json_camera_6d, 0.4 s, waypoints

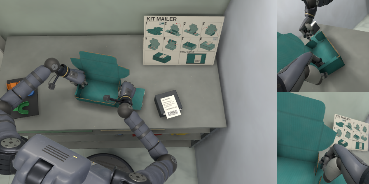R -94 -23 1340, -32 -4 95, 40 -91 9, 0, tips 21 44 80, 17 46 124, 6 44 74, -10 40 66, -22 39 60. L -320 -34 1379, 1 35 94, -99 -15 7, 3, tips 15 -33 124, 23 -51 124, 6 -51 124, -10 -43 56, -22 -41 51. Base. Camera 1314, 1 -36 -93
{"right": {"position": [-0.094, -0.023, 1.340], "rotation": [-0.858, -0.412, -0.307, 0.404, -0.910, 0.092], "gripper": 0.000, "thumb": [0.021, 0.044, 0.080], "index": [0.017, 0.046, 0.124], "middle": [0.006, 0.044, 0.074], "ring": [-0.010, 0.040, 0.066], "little": [-0.022, 0.039, 0.060]}, "left": {"position": [-0.320, -0.034, 1.379], "rotation": [-0.163, 0.924, -0.347, -0.987, -0.149, 0.066], "gripper": 0.003, "thumb": [0.015, -0.033, 0.124], "index": [0.023, -0.051, 0.124], "middle": [0.006, -0.051, 0.124], "ring": [-0.010, -0.043, 0.056], "little": [-0.022, -0.041, 0.051]}, "base": [0.000, 0.000, 0.000]}

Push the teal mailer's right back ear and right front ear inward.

{"right": {"position": [-0.086, 0.025, 1.301], "rotation": [-0.932, -0.136, -0.337, 0.083, -0.983, 0.165], "gripper": 0.000, "thumb": [0.021, 0.044, 0.081], "index": [0.017, 0.048, 0.125], "middle": [0.006, 0.044, 0.074], "ring": [-0.010, 0.040, 0.066], "little": [-0.023, 0.039, 0.060]}, "left": {"position": [-0.322, -0.028, 1.390], "rotation": [-0.158, 0.919, -0.361, -0.987, -0.143, 0.066], "gripper": 0.000, "thumb": [0.020, -0.071, 0.105], "index": [0.020, -0.036, 0.116], "middle": [0.005, -0.035, 0.114], "ring": [-0.010, -0.043, 0.056], "little": [-0.022, -0.042, 0.051]}, "base": [0.000, 0.000, -0.001]}
